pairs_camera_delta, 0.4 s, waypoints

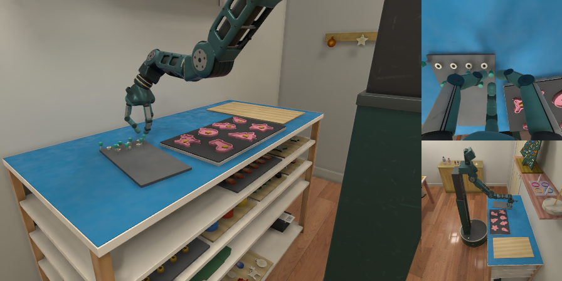R -243 -42 920, 1 94 34, 99 -6 16, 19, tips 0 -18 152, 16 9 152, -15 9 152. Base. Camera 1115, -1 -94 -34

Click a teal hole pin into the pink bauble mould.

position x=+0 y=+20 z=+6 grip=+1 thumb thumb_x=+0 thumb_y=-1 thumb_z=+1 index index_x=+1 index_y=+0 index_z=+0 middle middle_x=+0 middle_y=+0 middle_z=+0 | base forward=+0 left=+0 turn_left=+0.0
